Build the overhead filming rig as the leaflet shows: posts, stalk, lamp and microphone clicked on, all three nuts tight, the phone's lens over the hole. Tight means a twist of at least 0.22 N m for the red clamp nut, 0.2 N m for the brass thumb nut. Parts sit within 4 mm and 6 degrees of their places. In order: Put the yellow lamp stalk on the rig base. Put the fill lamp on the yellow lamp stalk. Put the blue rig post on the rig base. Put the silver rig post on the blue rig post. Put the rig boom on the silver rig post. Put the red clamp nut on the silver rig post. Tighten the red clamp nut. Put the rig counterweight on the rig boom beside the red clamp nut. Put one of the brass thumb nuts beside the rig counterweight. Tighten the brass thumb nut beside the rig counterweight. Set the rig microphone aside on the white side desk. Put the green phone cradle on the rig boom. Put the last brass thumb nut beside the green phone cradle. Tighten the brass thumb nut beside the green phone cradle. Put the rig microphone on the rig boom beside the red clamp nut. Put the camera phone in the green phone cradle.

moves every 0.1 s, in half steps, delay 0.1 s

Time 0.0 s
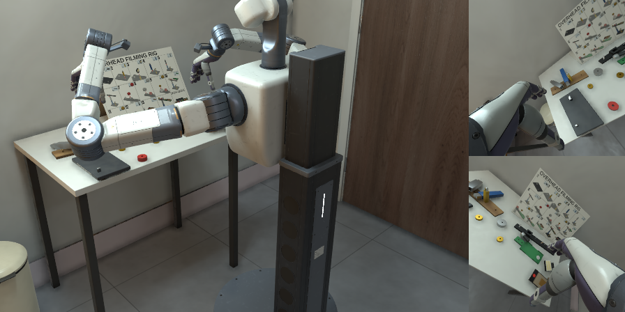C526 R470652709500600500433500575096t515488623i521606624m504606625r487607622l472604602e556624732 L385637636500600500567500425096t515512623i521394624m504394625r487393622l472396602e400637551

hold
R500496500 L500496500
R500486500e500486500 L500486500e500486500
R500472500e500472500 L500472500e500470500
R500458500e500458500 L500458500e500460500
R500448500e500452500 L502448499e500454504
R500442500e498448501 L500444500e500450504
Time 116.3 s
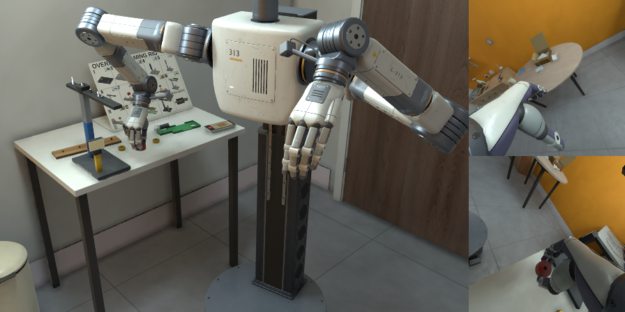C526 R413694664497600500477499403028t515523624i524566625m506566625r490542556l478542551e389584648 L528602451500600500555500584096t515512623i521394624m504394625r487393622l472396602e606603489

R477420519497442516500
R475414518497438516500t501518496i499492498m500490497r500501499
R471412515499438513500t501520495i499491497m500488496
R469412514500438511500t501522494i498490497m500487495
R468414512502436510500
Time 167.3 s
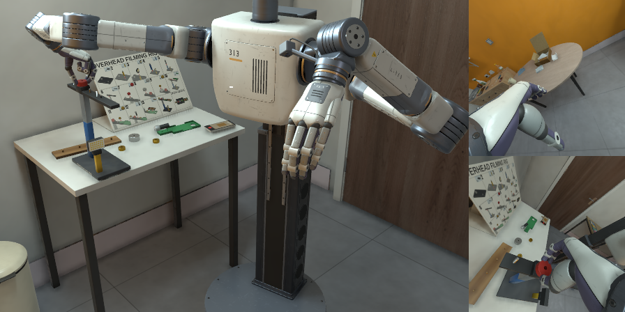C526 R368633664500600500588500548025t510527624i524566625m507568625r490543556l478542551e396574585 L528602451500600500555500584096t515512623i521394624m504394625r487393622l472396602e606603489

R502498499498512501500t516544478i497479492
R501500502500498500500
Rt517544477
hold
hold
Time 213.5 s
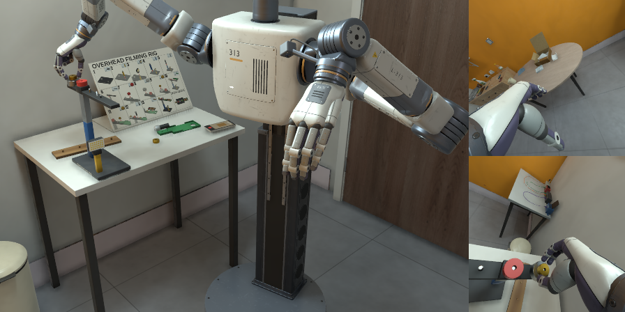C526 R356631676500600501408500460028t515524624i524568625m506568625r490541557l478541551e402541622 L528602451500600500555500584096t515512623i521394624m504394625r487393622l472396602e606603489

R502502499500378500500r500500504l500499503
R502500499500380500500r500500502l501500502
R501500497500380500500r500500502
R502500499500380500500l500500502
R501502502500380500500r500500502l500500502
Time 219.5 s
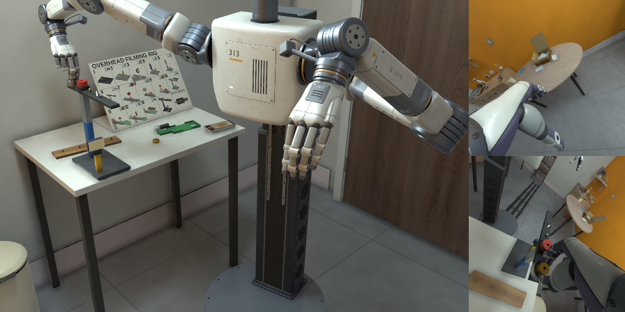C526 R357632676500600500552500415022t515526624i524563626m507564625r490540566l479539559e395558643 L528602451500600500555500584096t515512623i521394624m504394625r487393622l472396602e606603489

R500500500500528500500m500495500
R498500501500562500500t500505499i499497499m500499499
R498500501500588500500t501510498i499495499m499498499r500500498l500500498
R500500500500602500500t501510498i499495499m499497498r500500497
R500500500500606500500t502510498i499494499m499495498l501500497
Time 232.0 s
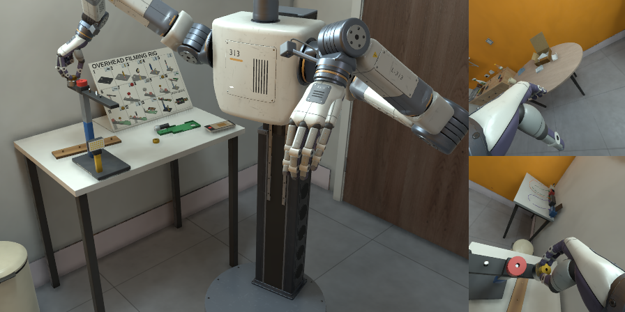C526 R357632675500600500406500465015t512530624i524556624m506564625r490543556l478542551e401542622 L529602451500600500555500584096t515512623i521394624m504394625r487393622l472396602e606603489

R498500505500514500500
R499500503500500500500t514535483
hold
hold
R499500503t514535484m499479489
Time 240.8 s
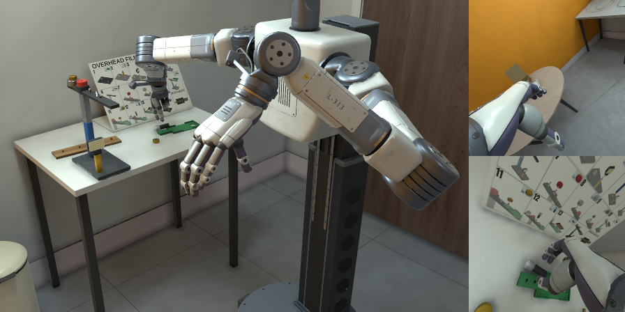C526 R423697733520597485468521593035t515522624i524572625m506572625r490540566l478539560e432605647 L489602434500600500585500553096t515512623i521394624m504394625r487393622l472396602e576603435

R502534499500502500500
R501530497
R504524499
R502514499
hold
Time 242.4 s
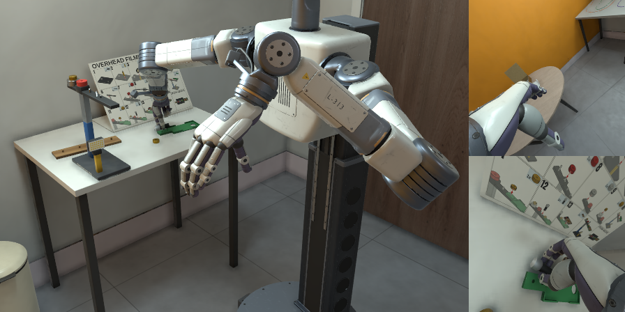C526 R424705732520597485469521593017t515530625i524562625m506561626r490540566l478539560e433610649 L489602434500600500585500553096t515512623i521394624m504394625r487393622l472396602e576603435

Rt500505499i499499500m500497499
Rt501512497i499498499m500494498r500500498l501500498
Rt502517495i499497498m500492497r500500497
Ri499495498l501500497
R500498500t501514496i499494498m499492497r500500497l501500497
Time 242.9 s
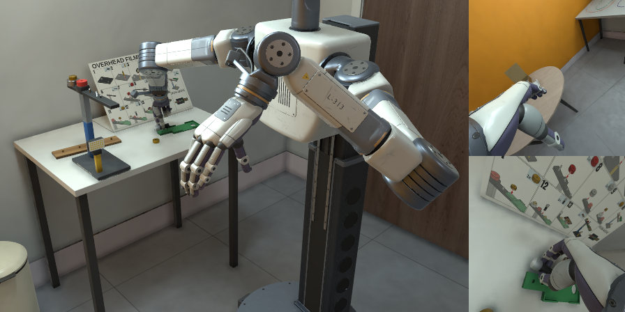C526 R424705732520597485469521593014t515531624i524561625m507560626r490540564l479539558e433610649 L489602434500600500585500553096t515512623i521394624m504394625r487393622l472396602e576603435

R500480500r500500497
R499460498r500500497l501500498
R499454498r500500497l500500498
R500462500
R500480500m500491496r500501497l500500498
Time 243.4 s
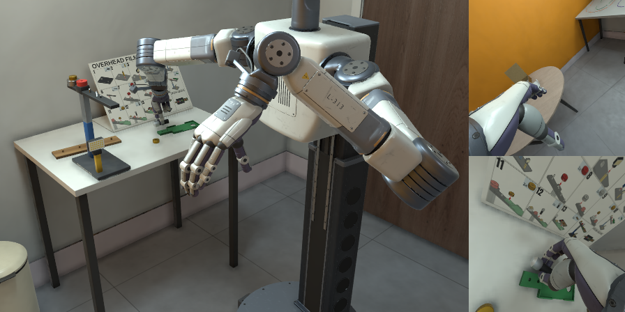C526 R424699732520597485469521593014t516532624i524561625m506560626r490540560l479539555e432606647 L489602434500600500585500553096t515512623i521394624m504394625r487393622l472396602e576603435

hold
R500500500
Rt500513496r499501498l500501499
hold
R491498493501492502500
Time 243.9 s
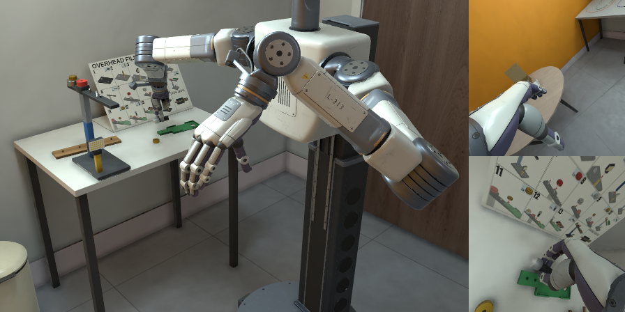C526 R424696732520597485469521593014t515532624i524561625m507560626r490541557l479540552e431604646 L489602434500600500585500553096t515512623i521394624m504394625r487393622l472396602e576603435

R477496479502480510500m499491496r500502499l500501499
R459496458502466518500e489460483
R444494442505454524500e486474467
R434492437505446526500e486492462
R433492439506446528500e489504466
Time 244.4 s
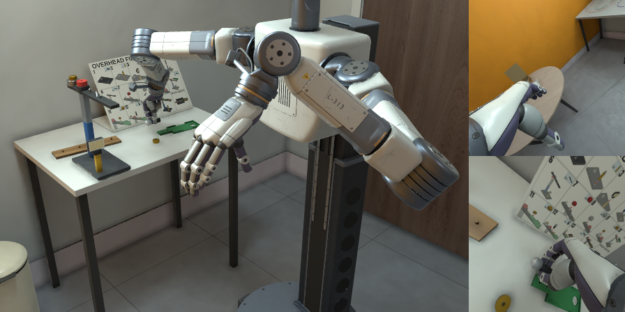C526 R415695723510599491445513582014t515532624i524561625m507560626r490543556l478541551e429599643 L489602434500600500585500553096t515512623i521394624m504394625r487393622l472396602e576603435

R443504449505452526500e494520472
R462526465502466518500e501532491
R477542479502480510500
R490544491500492506500
R497538497
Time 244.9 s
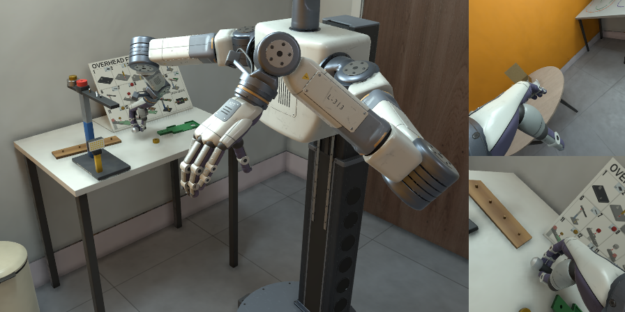C526 R403700714497600496421500561014t515532624i524561625m507560626r490543556l478541551e428604638 L489602434500600500585500553096t515512623i521394624m504394625r487393622l472396602e576603435

R500532500
R502522499
hold
hold
Rt499513496l500501500
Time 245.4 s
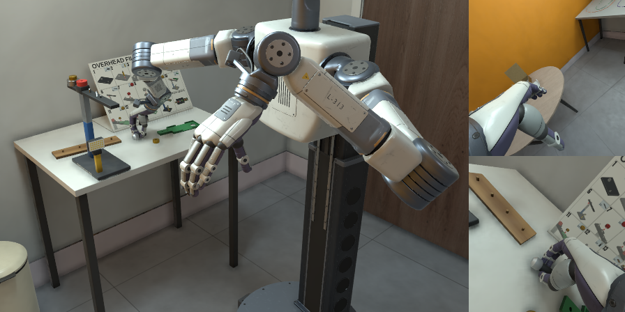C526 R403706714496600495421500561014t515532624i524561625m507560626r490543556l478541551e430609640 L489602434500600500585500553096t515512623i521394624m504394625r487393622l472396602e576603435

R500500500
Rt499509498i500496499m499493497
Rt500503499i500499499m500497499
Rt501499500i500501500m500501500l500499500
Rt501497500i500504500m500503500
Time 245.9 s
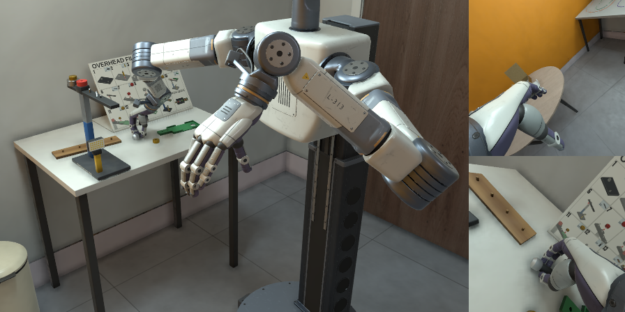C526 R403706714496600495421500561015t515530624i524561625m506560626r490543556l478542551e430609640 L489602434500600500585500553096t515512623i521394624m504394625r487393622l472396602e576603435

Rm500503500
hold
R500496500t500496500i500505500m500507500r500499502l501500501
R501476502t500494500i500507500m500509499r500498506l501499505
R503456503t500495500i500505500m500506499r500499504l501500504
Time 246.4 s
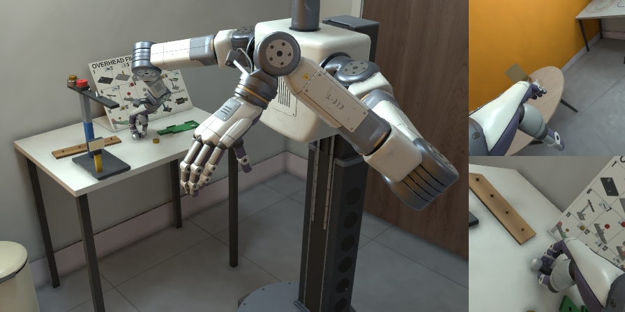C526 R403705714496600495421500561025t515526624i524567625m506567626r490542557l478541552e430609639 L489602434500600500585500553096t515512623i521394624m504394625r487393622l472396602e576603435

R516444509501504497500t500486500i500515500m500514500r500497504l500499503
R535446519501508497500t500476500i500524500m500524500r500498504l501498503
R566468535501516497500t500477500i500522500m500522500l501499504
R593492551503524497500
R604508557503526497500r500501502
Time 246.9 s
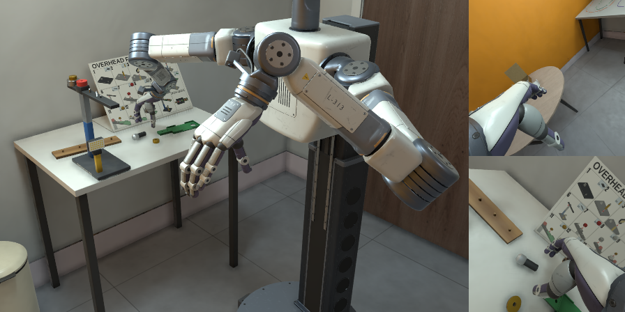C526 R413694719497600497426500567077t515501624i524593625m507593625r490539564l479539558e428601639 L489602434500600500585500553096t515512623i521394624m504394625r487393622l472396602e576603435

R605512559502526495500l500500501
R593510551502524495500
R575506543503520497500
R550504526503514497500
R532504516501508497500
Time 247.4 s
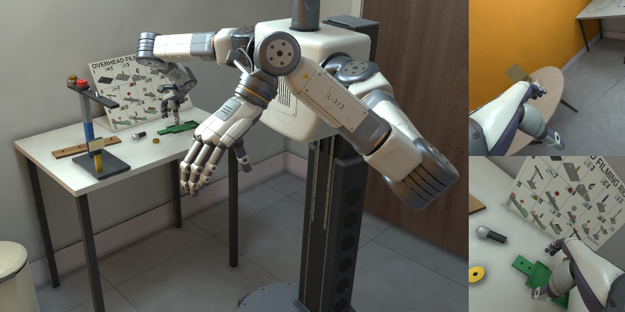C526 R436696732500600500441500581082t515498624i524595625m507595625r490540566l479539560e432603649 L489602434500600500585500553096t515512623i521394624m504394625r487393622l472396602e576603435

R514502508
R508500505500502500500
hold
hold
hold
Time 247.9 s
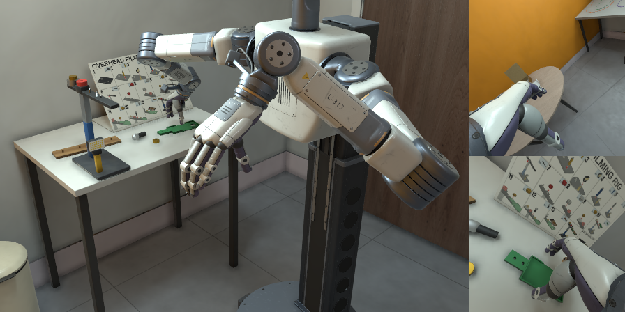C526 R439697733500600500443500582082t515498624i524595625m507595625r490540566l479539560e433604651 L489602434500600500585500553096t515512623i521394624m504394625r487393622l472396602e576603435

R500518500e501514497
R500534500
R500540500
R500534500
R500530500
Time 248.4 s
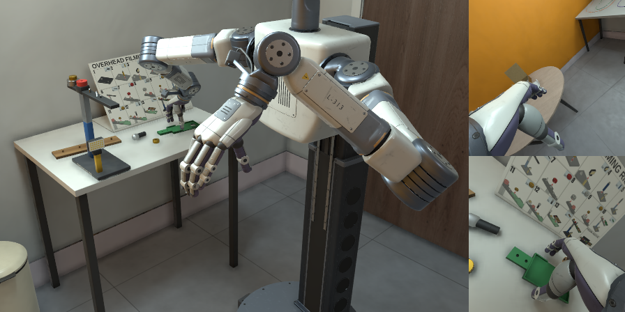C526 R439703733500600500443501582082t515498624i524595625m507595625r490540566l479539560e434607652 L489602434500600500585500553096t515512623i521394624m504394625r487393622l472396602e576603435

R500524500
R500514500
R500506500
R500504500500502500500
Rt500506500i500494500m500495500
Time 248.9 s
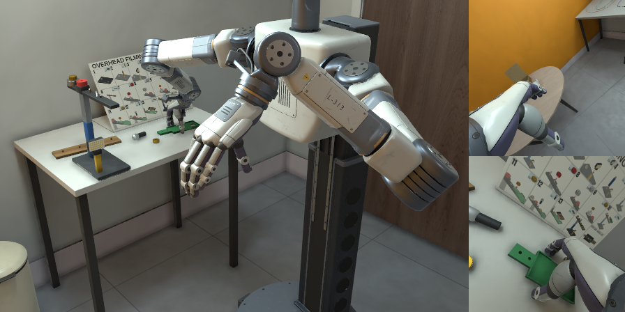C526 R439707733500600500443500582082t515498624i524595625m507595625r490540566l479539560e436610654 L489602434500600500585500553096t515512623i521394624m504394625r487393622l472396602e576603435

R500502500500500500500
Rt500506500i500494500m499494501
Rt500506500i500494500m499495501
Rt499506500i500494500m500495500
Rt500506500i500494500m500495500
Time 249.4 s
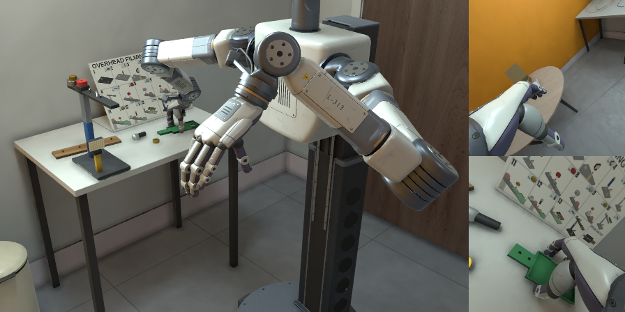C526 R439707733500600501444499583067t515506624i524586625m506590625r490540566l479539560e436610653 L489602434500600500585500553096t515512623i521394624m504394625r487393622l472396602e576603435

Rt500501500i500499500m500495500
Rm500495500
Rm500495500
Rm500495500
Rt500502500m500500501
Rt500511500i499495500m500496500r500500499l500500499
Rt501521499i499490500m500492499r500500497l501500497
Rt501527497i499487499m500488498
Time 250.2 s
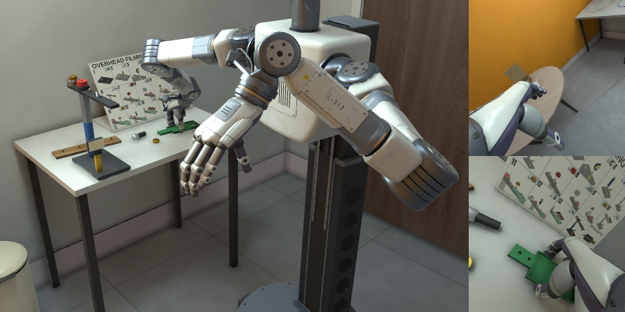C526 R439707733500600501444499583062t515508624i524585625m506585625r490540565l478539559e436610653 L489602434500600500585500553096t515512623i521394624m504394625r487393622l472396602e576603435

R499500498i499487499r500500497
R500482500i499486499m499487498r500500497l501500497
R500464500
R500456500r500500497
R499462498t502526497r500501497l500500498
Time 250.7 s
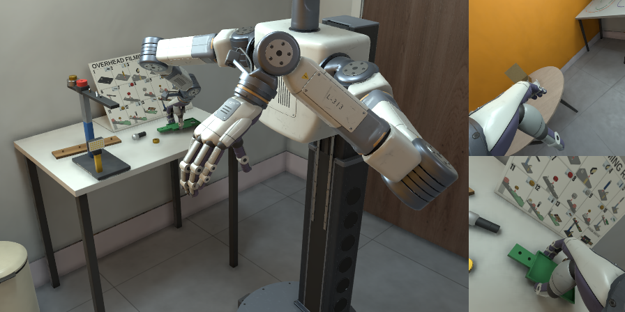C526 R439702733500600500444500583060t515509624i524584625m506584625r490540560l479539555e435608653 L489602435500600500585500553096t515512623i521394624m504394625r487393622l472396602e576603435

R500476500
hold
Rt502526496r499501498l500501499
hold
hold
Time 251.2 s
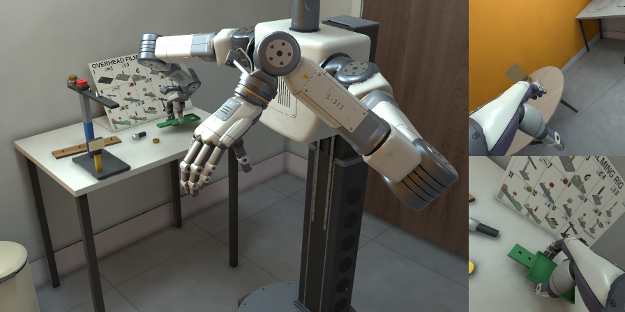C526 R439698733500600500444500583060t515509624i524584625m506584625r490541557l479540553e434605651 L489602435500600500585500553096t515512623i521394624m504394625r487393622l472396602e576603435

R491492486497492491500r500501499l500501499
R481482471493480481500
R469472452489468470500
R467464440485458465500
R465460434482450464500
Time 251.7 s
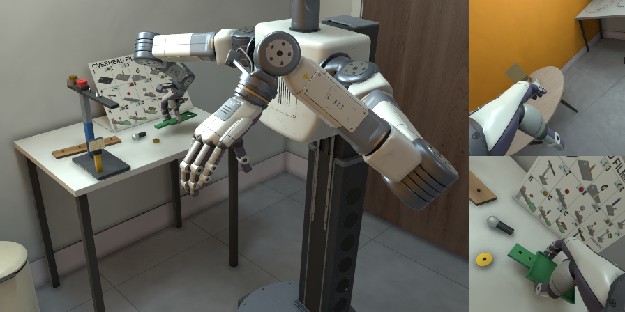C526 R435695726515599496432513573060t515509624i524584625m506584625r490542556l478541551e431602647 L489602434500600500585500553096t515512623i521394624m504394625r487393622l472396602e576603435

R467460433483448466500e482490447
R471462434483446470500
R474462435483444472500
R477460438483442477500
R477458438482440479500
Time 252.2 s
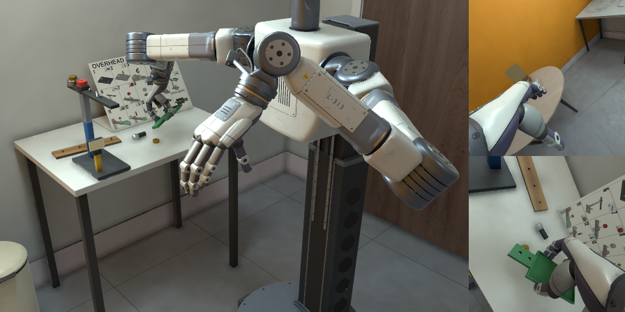C526 R429684710543590497415542532060t515509624i524584625m506584625r490542556l478541551e427598634 L489602434500600500585500553096t515512623i521394624m504394625r487393622l472396602e576603435

R482458440480442482500
R484456444481442484500
R487454447482440485500
R489452447483438487500
R491450448483438489500
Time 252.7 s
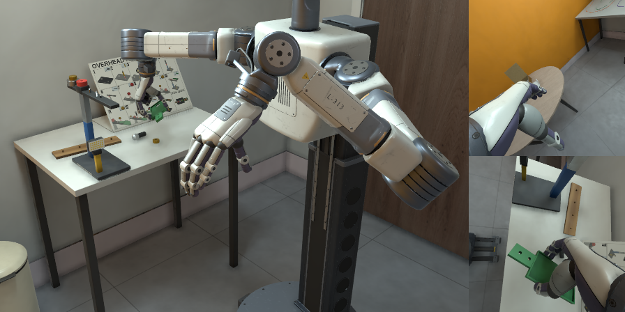C526 R425673696555583510420556479060t515509624i524584625m506584625r490542556l478541551e425593625 L489602434500600500585500553096t515512623i521394624m504394625r487393622l472396602e576603435

R492448450482438492500
R493448453482440492500
R495446457482440492500
R497446458482438492500
R497444458481438494500
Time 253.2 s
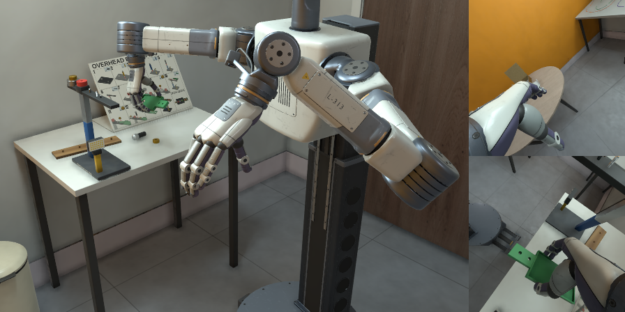C526 R423659685551582527448554434060t515509624i524584625m506584625r490542556l478541551e425586616 L489602434500600500585500553096t515512623i521394624m504394625r487393622l472396602e576603435

R496444461482438496500
R497444463482438496500
R496446465483440495500
R495446463483438495500
R495448463481438494500t500526497r500501499l500501499
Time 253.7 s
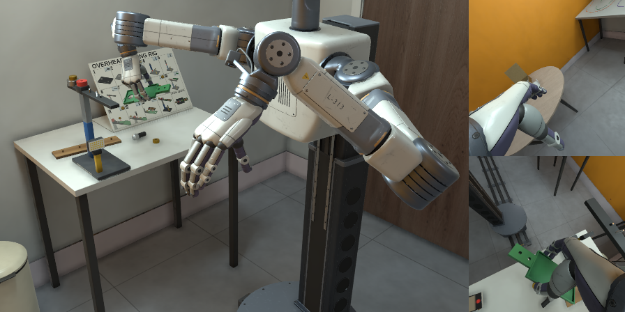C526 R422646676536585538493543410060t515509624i524584625m506584625r490542556l478541551e426578608 L489602434500600500585500553096t515512623i521394624m504394625r487393622l472396602e576603435

R494450466481438494500
R493452470483438495500
R491454469483438495500
R490458467483438495500
R488462468483438494500
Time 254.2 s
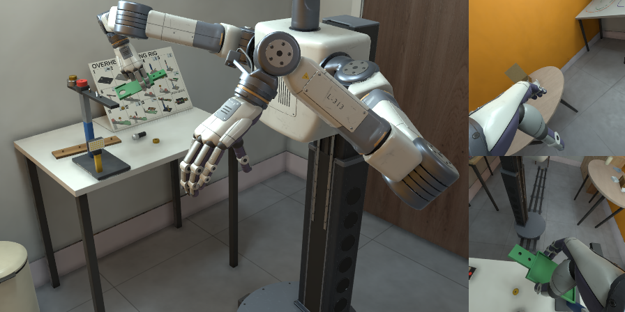C526 R419634667518590539544529415060t514509624i524583625m506584625r490543555l478542551e429570599 L489602434500600500585500553096t515512623i521394624m504394625r487393622l472396602e576603435

R486464467483438494500t503526497
R484466468483438494500
R481470466483438494500
R481476466485438493500
R479480465485438493500
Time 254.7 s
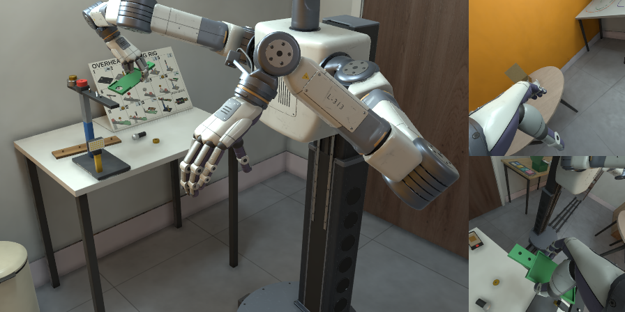C526 R415625659503595531584515447060t515509625i524583625m506584625r490543555l478542550e434563590 L489602434500600500585500553096t515512623i521394624m504394625r487393622l472396602e576603435

R476482464486438490500
R474486463486438490500
R471490462486438490500e520482473
R468494461486438490500
R466496459486438490500
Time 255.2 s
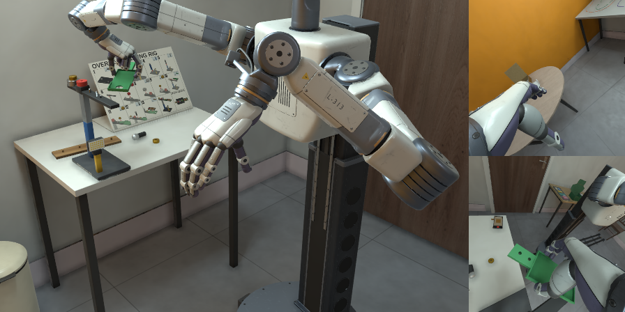C526 R408622649497598518600504497060t515509625i524583625m506584625r490543555l478542550e438559582 L489602434500600500585500553096t515512623i521394624m504394625r487393622l472396602e576603435

R465500457486438492500
R464502456486438492500e521480482
R462504454486438492500e521468494
R463508458488442492500e519460506
R470524466491454493500e510478505
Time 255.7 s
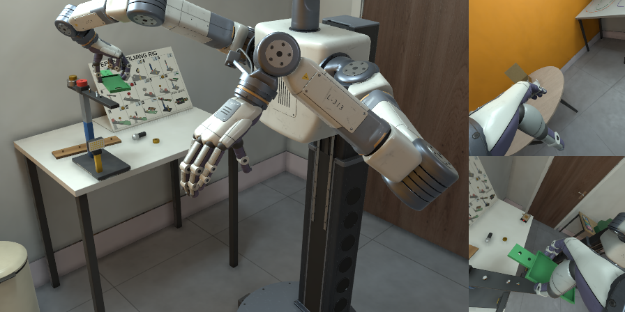C526 R399622638499600504587499549060t515509625i524583625m506584625r490543555l478542550e443555577 L489602434500600500585500553096t515512623i521394624m504394625r487393622l472396602e576603435

R478538476492466496500
R486538486495482498500
R495524493
R500512500
R503506501501500502500
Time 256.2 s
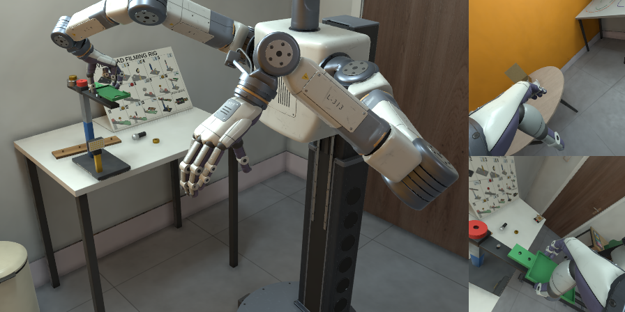C526 R395629633501600500575499566060t515509625i524583625m506584625r490543555l478542550e444553577 L489602434500600500585500553096t515512623i521394624m504394625r487393622l472396602e576603435

R501504502
R500504500
R500504500
hold
hold
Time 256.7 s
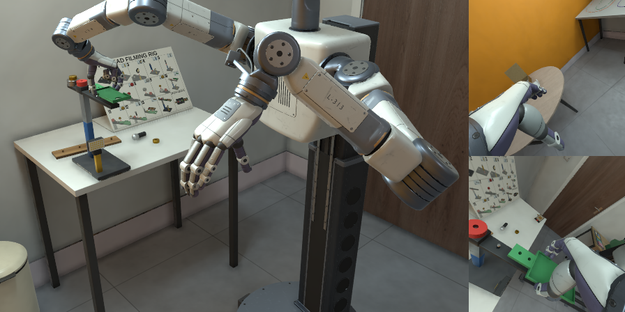C526 R395630633501600500575499566060t515509625i524583625m506584625r490543555l478542550e444554577 L489602434500600500585500553096t515512623i521394624m504394625r487393622l472396602e576603435

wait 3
R502504499
R502506499
R504506499
R502506499498498501500
R502508499
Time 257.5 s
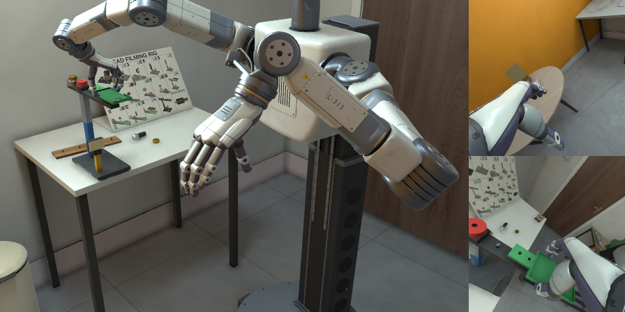C526 R396631633500600500575499566060t515509625i524583625m506584625r490543555l478542550e444554577 L489602434500600500585500553096t515512623i521394624m504394625r487393622l472396602e576603435

R500508500
R500510500
R500510500
R500510500
R500510500
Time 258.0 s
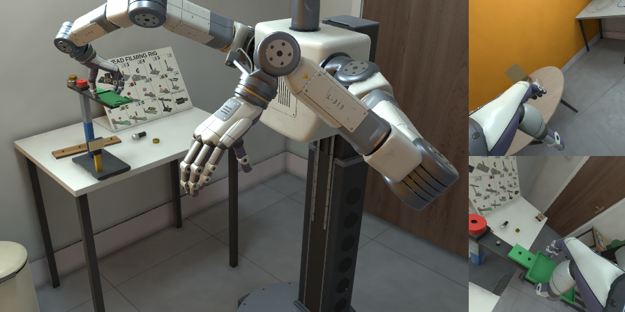C526 R396634633500600499574500567060t515509625i524583625m506584625r490543555l478542550e444555576 L489602434500600500585500553096t515512623i521394624m504394625r487393622l472396602e576603435

R500510500
R500510500
R500512500
R500510500
R500506500
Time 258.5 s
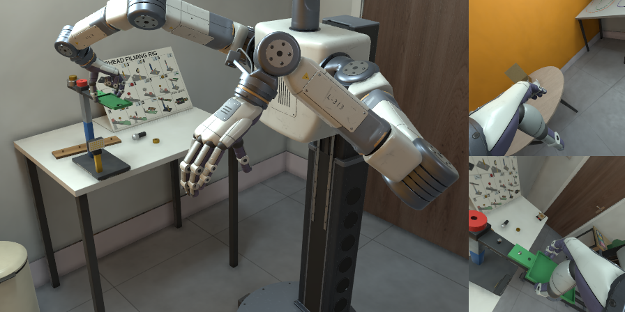C526 R396636633500600499574500567060t515509625i524583625m506584625r490543555l478542550e443556576 L489602434500600500585500553096t515512623i521394624m504394625r487393622l472396602e576603435

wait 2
Rt502520498i499490499m500491498
Rt501507500i500497500m500497500
Rt500499500i500501500m500501500
Rt500497500i500503500m500503500
Rt500496500i500505500m500505500
hold
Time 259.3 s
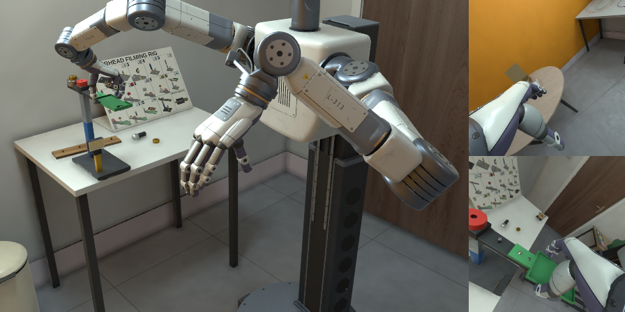C526 R396637633500600499574500567065t515506625i524586625m506586625r490543555l478542550e443557576 L489602434500600500585500553096t515512623i521394624m504394625r487393622l472396602e576603435

Rr500499502l500499501
Rr500499504l500499503
R500496500t500494500i500506500m500506500r500498507l501498506
R501476502l501499504
R502452506499502498500t500506500i500493500m500493500r500499507l501498506
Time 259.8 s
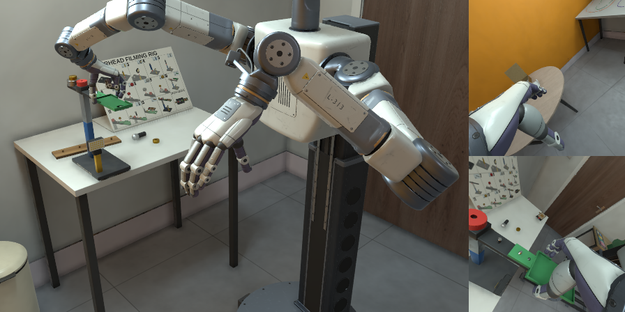C526 R396637633500600499574500567077t515501625i524592626m506592625r490541561l478540555e443557576 L489602434500600500585500553096t515512623i521394624m504394625r487393622l472396602e576603435

R510440522499510496500t500511500i500489500m500488500
R519446544497520492500i500489500m500488500
R530474574496538489500t500510500i500490500m500490500
R535508594495552487500t500509500i500495500m500495500
R535548594497560491500t500503500i500495500m500495500e448530596
